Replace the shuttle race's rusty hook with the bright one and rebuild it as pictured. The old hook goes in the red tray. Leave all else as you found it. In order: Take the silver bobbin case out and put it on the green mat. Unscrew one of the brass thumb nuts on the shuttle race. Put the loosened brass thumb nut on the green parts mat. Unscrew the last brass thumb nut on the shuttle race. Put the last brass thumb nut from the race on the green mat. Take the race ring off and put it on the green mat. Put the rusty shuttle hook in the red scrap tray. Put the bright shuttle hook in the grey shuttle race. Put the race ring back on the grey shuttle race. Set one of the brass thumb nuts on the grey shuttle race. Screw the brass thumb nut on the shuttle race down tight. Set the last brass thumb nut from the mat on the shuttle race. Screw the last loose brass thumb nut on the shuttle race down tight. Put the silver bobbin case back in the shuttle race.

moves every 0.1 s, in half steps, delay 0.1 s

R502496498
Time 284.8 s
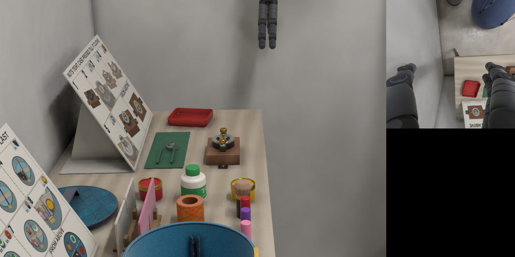C520 R555603724500600500482500402152t500408677i515590678m485590678e661476719

B498504500
B494513500
R502496492 B488525500
B482536500
B478546500
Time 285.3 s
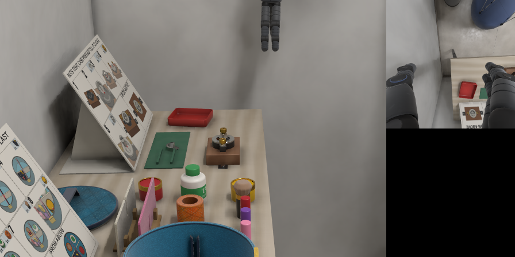C520 R557604717500600499482499402152t500408677i515590678m485590678e663476713

B475552500
B474554499
B474554499
B476550500
B479543500
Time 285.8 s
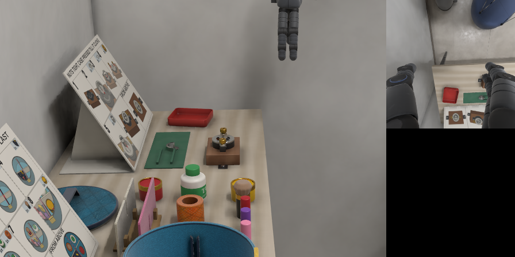C520 R566603687500600500482500402152t500408677i515590678m485590678e671476684

B484534500
B490522500
hold
hold
hold
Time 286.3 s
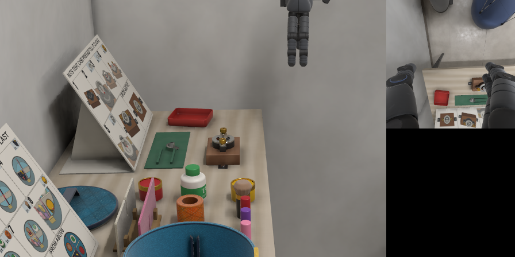C520 R569603674500600500482500402152t500408677i515590678m485590678e675476669

hold
R504490491
hold
hold
hold
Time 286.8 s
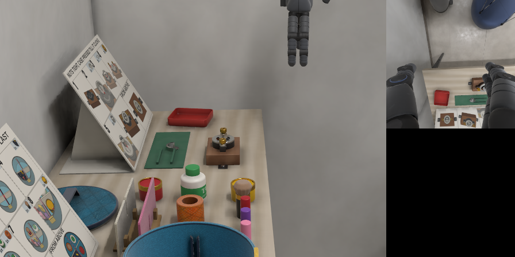C520 R569603673500600500482500402152t500408677i515590678m485590678e675476668

hold
hold
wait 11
R502496498
hold
R504496501
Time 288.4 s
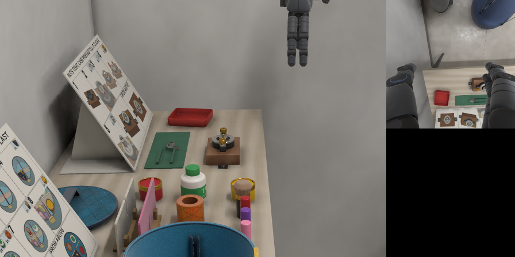C520 R569603674500600500482500402152t500408677i515590678m485590678e675476669

R506496501500500502500
R506496501
R505496503500500502500
R505494503500500502500
R507494504500500502500
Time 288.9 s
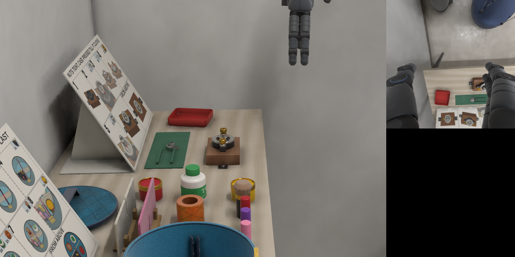C520 R570603675498600499482499402152t500408677i515590678m485590678e677476669

R507494506499500504500
R509494506
R509494506499500504500
R509494506499500504500
R511496506499500504500
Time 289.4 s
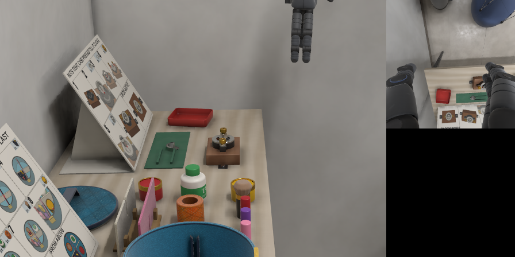C520 R572602677495600498482497402152t500408677i515590678m485590678e682478671

R511496508499500504500e521518517
R511494508499500504500e523520517
R512494509499500504500e523518515
R512496509499500504500
R512496509499498506500
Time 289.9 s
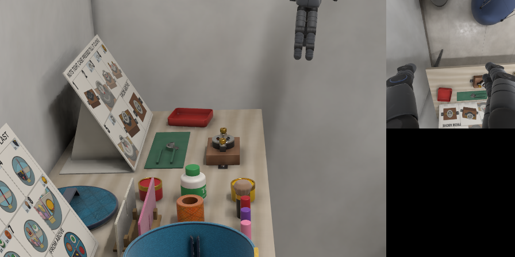C520 R575601680491600497482495402152t500408677i515590678m485590678e689482674

R512496509497498505500
R512496509497500505500
R512498509499500506500e526526520
R512498509499498506500e528528520
R512500509499498506500e529528518
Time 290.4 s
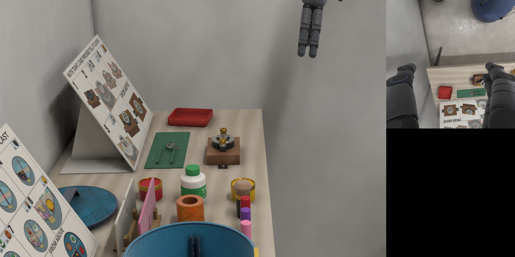C520 R577601683486599494484492402152t500408677i515590678m485590678e697487677

R512498509499498506500e529528516
R513500507497498505500e529530518
R513502507497498505500e531532519
R511502506498498508500e531534519
R511502506498498508500e530536521
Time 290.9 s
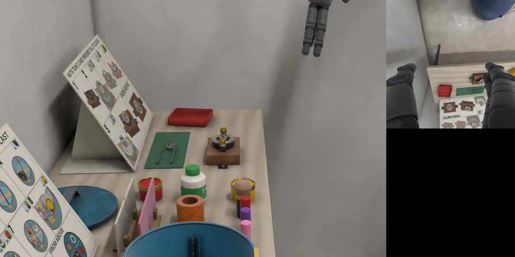C520 R580602686481598491486489402152t500408677i515590678m485590678e705494681

R511502506496498507500e528538520
R509504506496496507500e528540520
R507506504498496508500e528540520
R508506502498496508500e526542520
R506506501496496507500e526544520
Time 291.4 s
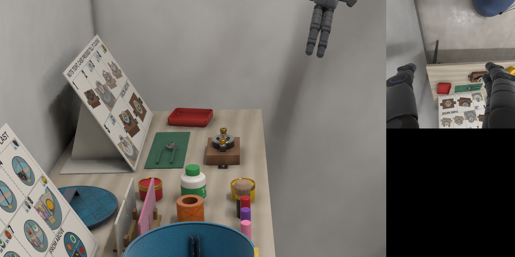C520 R582604688474596488490485402152t500408677i515590678m485590678e714503685

R506506501496496507500e525546519
R504506501498496508500e524546521
R502508498498496508500e522548521
R501510496498494508500e520550521
R499510496496494507500e518552522
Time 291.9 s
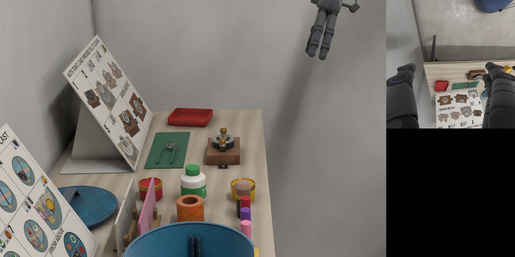C520 R583607689467593484496482402152t500408677i515590678m485590678e721515690

R497508495496492509500e518550520
R495510493498492510500e518552520
R494510491498492510500e514554519
R492510490498492510500e510556520
R490510488498492508500e508556522
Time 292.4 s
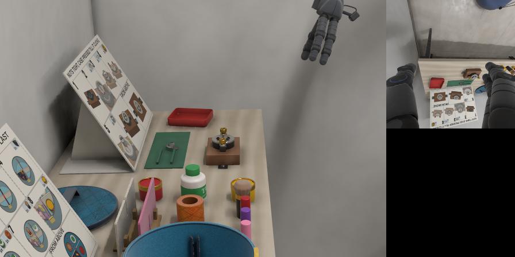C520 R581610687461590479505479402152t500408677i515590678m485590678e725528696

R489508485498492508500e506552520
R487508485498492510500e505552517
R485508485498490510500e505550517
R482508480500490510500e498552518
R480506479500490510500e496552518
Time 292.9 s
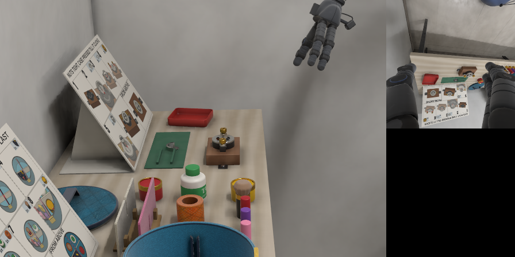C520 R577613684455585474515478404152t500408677i515590678m485590678e726542701

R480506477500488510500e492550517
R478504477500488510500e490548516
R475502474500488510500e486548518
R473500474500488510500e482546517
R473500472502488511500e481544514
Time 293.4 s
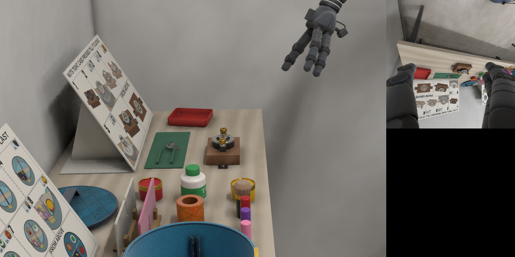C520 R570615678451581468527480406152t500408677i515590678m485590678e723556706

R474500470502486511500e479542514
R472496470502486511500e477538513
R470494467502488509500e474534515
R471494465502486509500e470534514
R471494465504486511500e471532510
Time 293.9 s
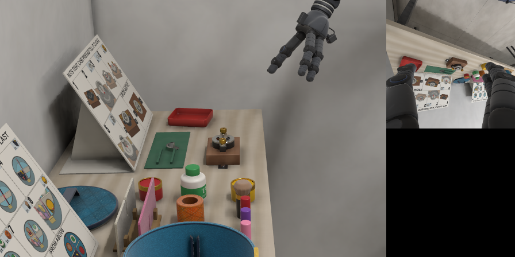C520 R562615670448577464540485410152t500408677i515590678m485590678e716568711

R471494465504486511500e473530511
R471492463504486509500e467526511
R471492461505486507500e465522513
R473494462505486507500e467520511
R477496463503486507500e470518508
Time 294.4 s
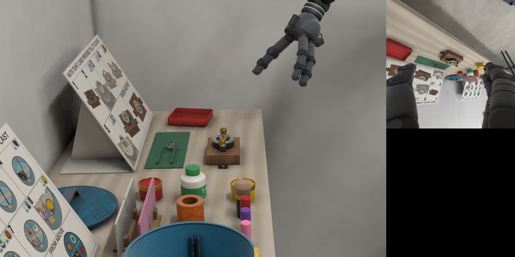C520 R554614661447574459553492416152t500408677i515590678m485590678e705576715

R477498463503486507500e466516505
R479498463505486505500e463514509
R479498463505486503500
R482500461505486503500
R484502462505486503500
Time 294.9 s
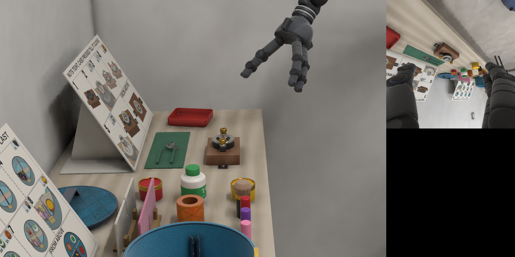C520 R548614652449574456564498423152t500408677i515590678m485590678e694580717

R485500464505486503500
R485498466506486501500
R485498466508486502500
R485498466508486502500
R487498467508486502500
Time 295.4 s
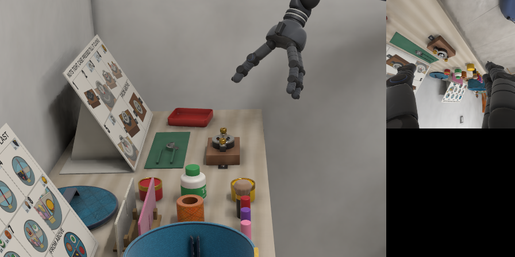C520 R543615643454576454574504432152t500408677i515590678m485590678e682581719

R488496469510486502500
R490494471510486502500
R490494471510488500500e467478499
R491494474510488500500e480450498
R490492471512486501500e476444499
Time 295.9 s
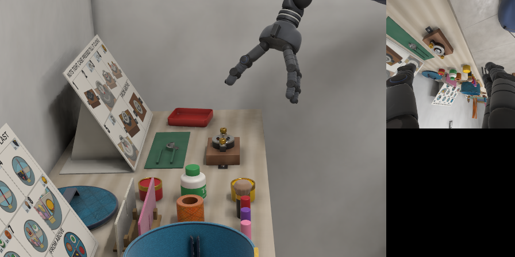C520 R540615636458578454581509441152t500408677i515590678m485590678e671580719

R489490467514482501500e466442497
R487490467518480502500e458442495
R488490469520480502500e458446495
R491488474518482502500e459450491
R494488478516486499500e468458495
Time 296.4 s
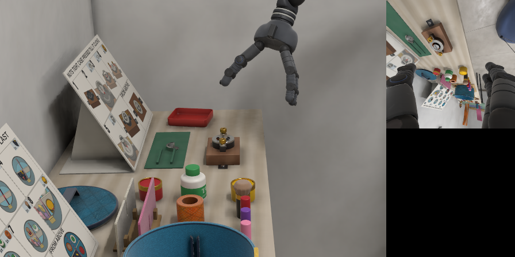C520 R538614630462583458587516453152t500408677i515590678m485590678e663571718

R499492485515490499500e477466495
R500492490512490501500e479470492
R500492492512490501500e483468492
R499492494513492499500e483466492
R499490494513492499500e483468492
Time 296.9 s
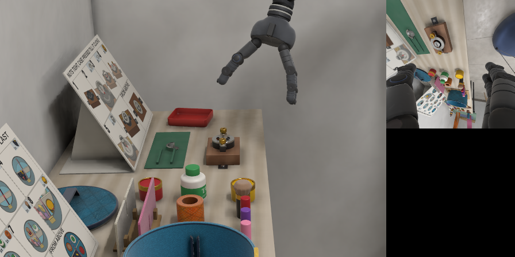C520 R537613628467587465591520464152t500408677i515590678m485590678e656560716

R501490496513492499500e487470493
R502490498512494501500e490468490
R502490500514494501500e492466490
R502488502515494499500e491466492
R504488503513494499500e492468490
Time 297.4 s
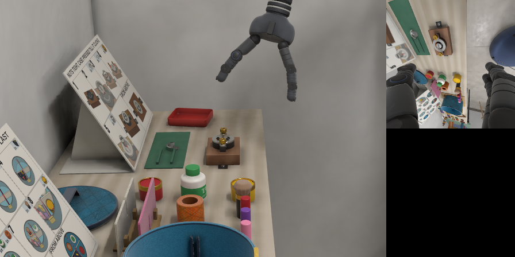C520 R537611628469591473593524473152t500408677i515590678m485590678e651550713

R503488505513494499500e496468491
R505488507513494499500e498470491
R505486507513496499500e498466489
R505486507513496499500e500466490
R506486509513496499500e502468490
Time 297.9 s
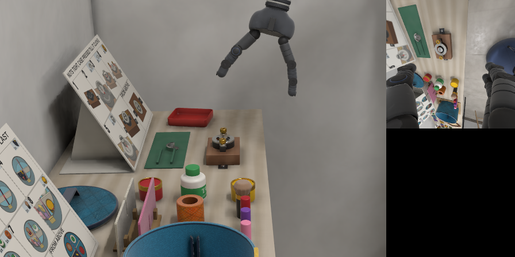C520 R538608631471594482595525480152t500408677i515590678m485590678e649540710

R506486509513496499500e504470491
R506486511510498500500e504472489
R506486511510498500500e506472489
R508486512511498498500e504472489
R508486512511498498500e502474488
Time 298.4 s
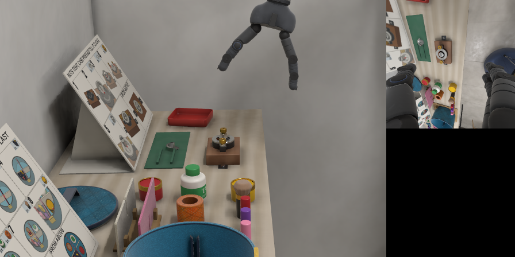C520 R539605635472596490595526486152t500408677i515590678m485590678e650530707

R506484511510498500500e506478491
R508484512510498500500e506476489
R510486512511498498500e506476489
R508484512511498498500e506478491
R508486512508500500500e508480491
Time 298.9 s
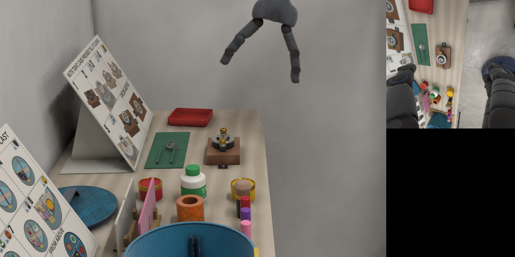C520 R541602639473596498596526490152t500408677i515590678m485590678e651522703

R508484512508500500500e510480492
R508486512508500500500e508484491
R508486512508500500500e508484491
R508488512507500497500e508484493
R508486510506500499500e508486493
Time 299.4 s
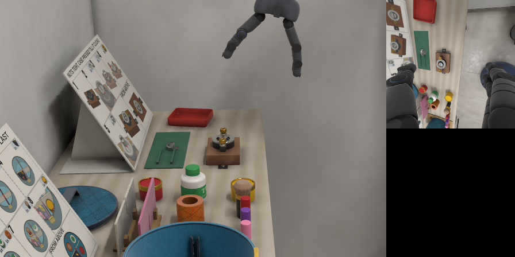C520 R542599643474596505596526492152t500408677i515590678m485590678e653516700

R507488508506500499500e507490495
R507488508506500499500e507490495
R507488508506500499500e507490495
R507488508e509492496
R507490508504500499500e509494498
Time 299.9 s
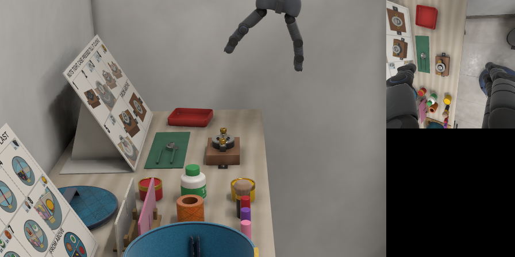C520 R544597646475596509596526494152t500408677i515590678m485590678e655511698

R507490508504500499500e507496497
R505490505504500499500e504496499
R505492503504500501500e506498499
R505492503
R504494501502500500500
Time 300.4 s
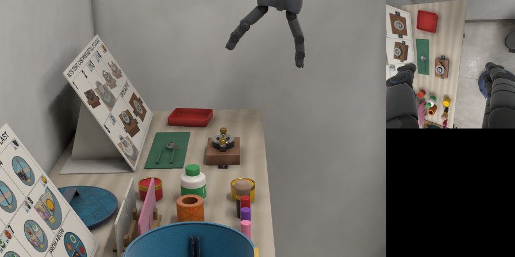C520 R545595648475596512596526494152t500408677i515590678m485590678e657509696

R502494500
R502494498502500498500
hold
R502496498
hold
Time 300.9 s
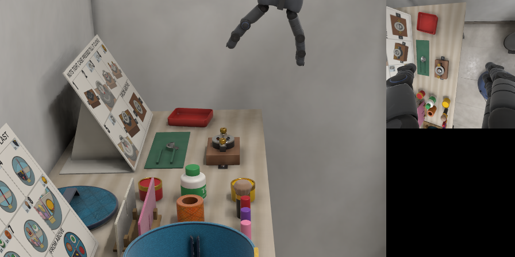C520 R545594649475596514597525495152t500408677i515590678m485590678e657508696

hold
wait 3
R501496496
R503494495
R503494495
hold
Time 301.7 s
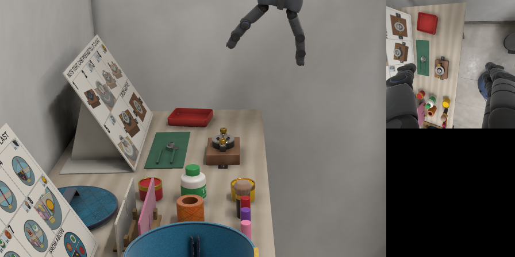C520 R545594649475596514597525495152t500408677i515590678m485590678e657508696

hold
R495500493t500503500i500497500m500497500
R488502489t500512500i500489500m500489500
R482506486i500489500m500489500
R479508485t500510499i500490499m500490499e481494494
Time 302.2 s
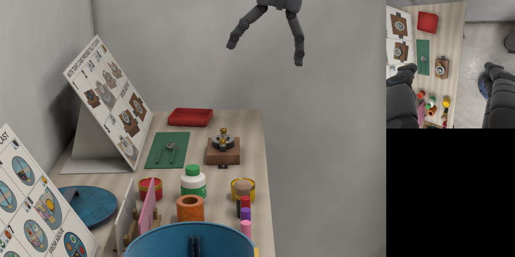C520 R544594648475596514597525495149t500413677i515585679m485585679e655507695

R477510483500500502500t500508499i500490499m500490499e479494494
R475510482t500507500i500489500m500489500
R473512482t500506500i500488500m500488500
R471514482500500502500t500506500i500488500m500488500e466518505
R472516480t500507500i500488500m500488500e463532513
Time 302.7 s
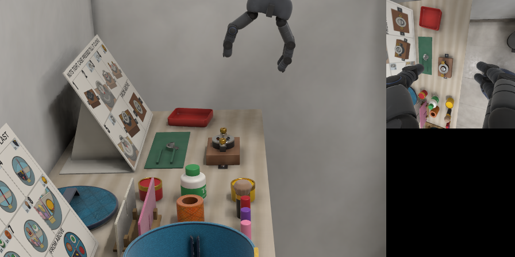C520 R537598644475596514596526495117t500428677i515567678m485567678e648504692

R472518480497500504500t500508500i500488500m500488500e465528509
R472520480t500508500i500488500m500488500e471516502
R474520480t500509500i500488496m500488496
R474522480499500504500t500509500i500488491m500488491
R473522482t500510500i500487484m500487484
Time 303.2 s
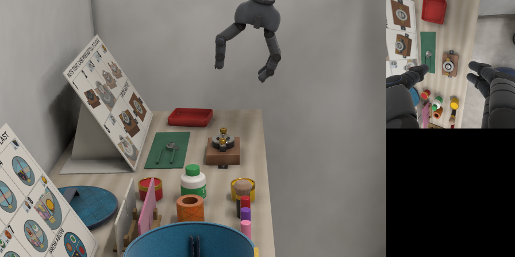C520 R529604639474596512596527494086t500439677i515548677m485548677e638507692

R475524482497498504500t500509500i500488486m500488486
R477526483t500511493i500489492m500489492
R479528485499500504500t500512488i500496497m500496497
R481528486t500512484i500495499m500495499
R482528486t500512488e477512501
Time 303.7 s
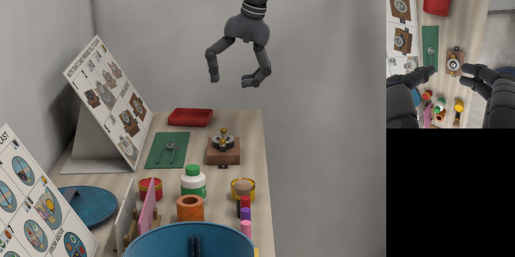C520 R521612635472595511596529494051t500457670i515530660m485530660e630509690

R484528487498500502500t500509494e481514502
R486528489t500507498e479532512
R488528491t500495504i500498499m500498499e477548522
R489528492500500502500t500498502i500495498m500495498
R491528492t500503499i500500501m500500501
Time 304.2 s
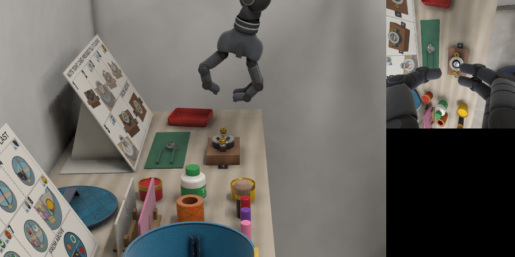C520 R517620632471595510595530494035t500469660i515527660m485527660e623515691

R494526491i500501501m500501501
R495524493
R497522495
R499522496
R499522496497500495500
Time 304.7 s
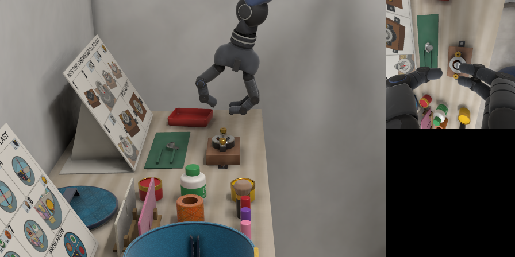C520 R514628631470595510595530494032t500472659i515526660m485526660e618519691

R496518497496500491500
R496514497495498487500
R498514498494498482500e474500486
R498512498494500478500e469498483
R498510498494500478500e465502482
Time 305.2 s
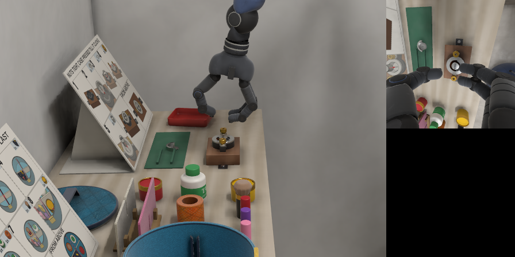C520 R514634631480598506598520493032t500472659i515526660m485526660e613520690

R498508498494500480500
R498506500494500482500
R500504500495500485500
R500502498498500489500
hold
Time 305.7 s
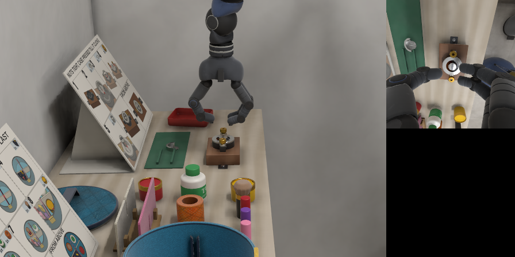C520 R514636631498600500600502493032t500472659i515526660m485526660e605520685

hold
hold
hold
hold
R503516495
R506532493t500503499i500497499m500497499
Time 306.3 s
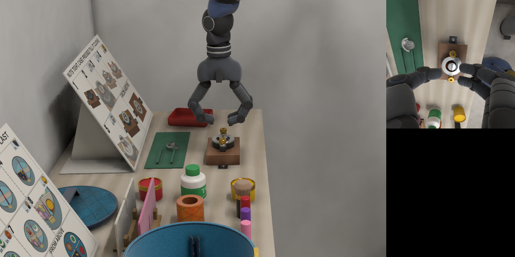C520 R513637631500600500600500493032t500472659i515526660m485526660e604520685

R505536495t500503500i500497500m500497500
R503528496t500502499i500498499m500498499
R503522496t500506497i500495498m500495498
R503516496t500501500i500499500m500499500e496510501
R502512498t500504499i500496499m500496499e498508502
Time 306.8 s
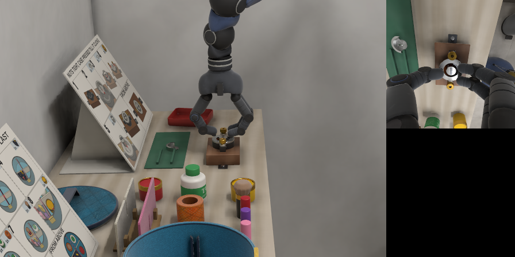C520 R514645630500600500600500493025t500475657i515523659m485523659e601525686

R500508498t500499501i500500501m500500501e497508504
R500504498t500499501i500501501m500501501
Rt500498502i500502502m500502502
Rt500498502i500503502m500503502
hold
Rt500497502i500503502m500503502
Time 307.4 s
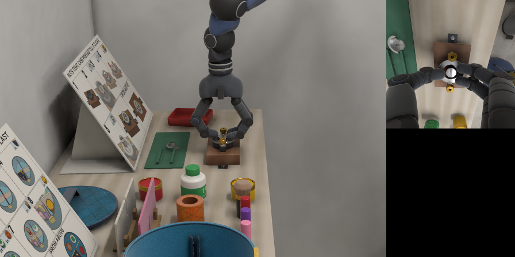C520 R514647630500600500600500493021t500477657i515521659m485521659e601525685

Rt500497503m500503503
Ri500503503
Rt500497503i500504503m500504503
Rt500503502i500498502m500498502
R503502496t500505501i500496501m500496501
R503500496t500505500i500495500m500495500
Rt500504499i500494499m500494499
Rt500503500m500496500
